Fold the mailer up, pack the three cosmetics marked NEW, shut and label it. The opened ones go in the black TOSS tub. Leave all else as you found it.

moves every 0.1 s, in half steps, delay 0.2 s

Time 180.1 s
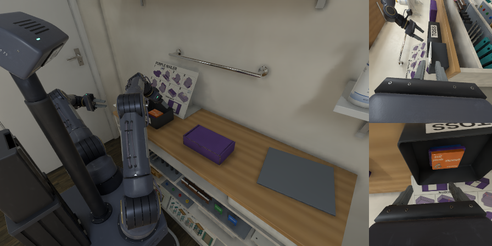C535 R461638485538582543424500565094e452577381 L360646510599507488493600501025e330607452

R564500446486468499500
R562500447485468497460
R565502448485466497460
R564502446484466500460
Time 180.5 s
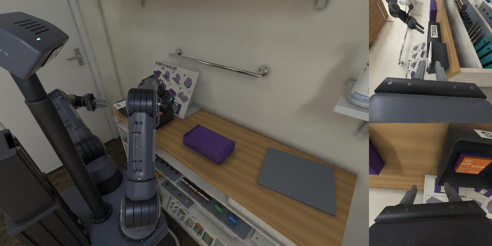C535 R473638475530585543413506549064e462572373 L360646510599507488493600501025e330607452

R562500447484468500460
R564500446485466497472
R566500445485466497500
R566500445486466499500
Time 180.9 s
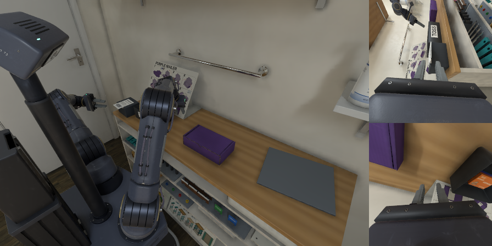C535 R487638464521590539404512524023e475569365 L360646510599507488493600501025e330607452

R564502446486466499500
R564502446485466497500
R566500445485466497500
R564500446485466497500
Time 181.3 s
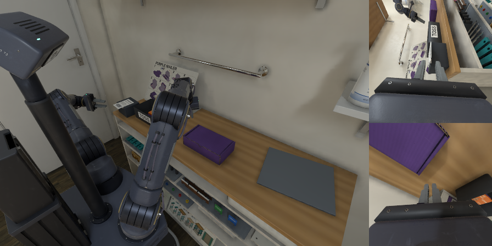C535 R501639453513594533401514497008e486569357 L360646510599507488493600501025e330607452

R565500443486466499500 L503498496
R565500443484468500500 L518502495e497496495
R567500444483466498500 L534504490e496490489
R566502445485466497500 L540504489e500484488
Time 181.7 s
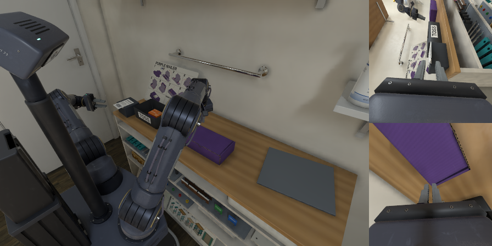C535 R515639441507597525405514471008e493570351 L360646510599507488493600501025e330607452

R566502445485466497500 L541502491
R566500445485466497500 L542500493500498500500
R567500444485466497500 L544502492
R566500442486466499500 L543500490
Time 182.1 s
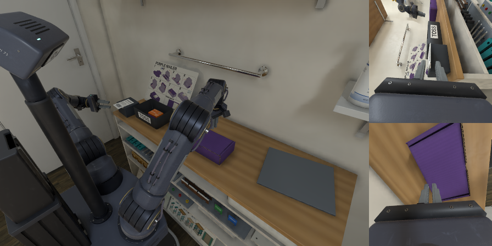C535 R529640430503599514416511447008e499573349 L368647508599507488493600501025e330604450

R562500447486468499500 L539498492
R541500466490480499500 L525498495
hold
hold
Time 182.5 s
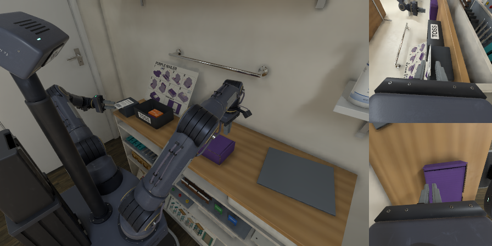C535 R544640418502600504432504426008e504576348 L377648507599507488493600501025e332600450

L499498498500500500475
hold
L501498497
hold
